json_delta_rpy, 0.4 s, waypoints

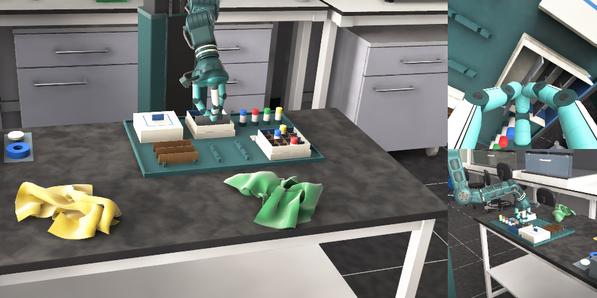R 421 -157 909, 8 9 -99, -97 24 -5, 0, tips 0 -10 153, 7 4 151, -7 4 152. Base. Camera 1728 -956 1584, -75 48 -45, 51 86 7

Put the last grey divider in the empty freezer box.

{"arm": {"position": {"x": 0.0, "y": 0.0, "z": -4.0}, "thumb": {"thumb_x": 0.0, "thumb_y": 11.7, "thumb_z": -6.3}, "index": {"index_x": -11.8, "index_y": -6.9, "index_z": -7.3}, "middle": {"middle_x": 10.9, "middle_y": -7.0, "middle_z": -7.4}}, "base": {"forward": -0.7, "left": 0.0, "turn_left": -0.1}}
